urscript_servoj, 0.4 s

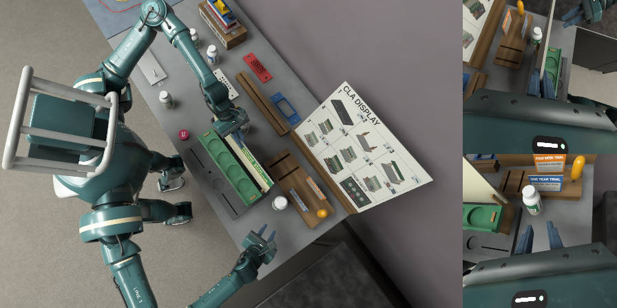R joints 73 80 -89 103 -75 31 -30, 510 -330 958, 56 47 -69, 65 -76 1, 28. L joints 121 30 -117 108 -69 32 2, 473 -19 1103, 26 -61 -75, -92 -39 0, 4. Torso joints 427. Base. Camera 381 -306 2005, 5 27 -96, 98 -21 -1
servoj([1.2660, 1.3888, -1.5509, 1.8062, -1.3158, 0.5455, -0.5181]) # right
rq_move(191) # right
servoj([2.1092, 0.5284, -2.0407, 1.8822, -1.1972, 0.5504, 0.0348]) # left
rq_move(245) # left
set_torso([0.427])
set_base([0.000, 0.000, 0.0000])

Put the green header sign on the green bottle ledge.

servoj([1.2657, 1.3883, -1.5508, 1.8052, -1.3146, 0.5455, -0.5192]) # right
servoj([2.0962, 0.5222, -2.0594, 1.8872, -1.2247, 0.5256, 0.0483]) # left
rq_move(255) # left
set_base([0.000, 0.000, 0.0001])
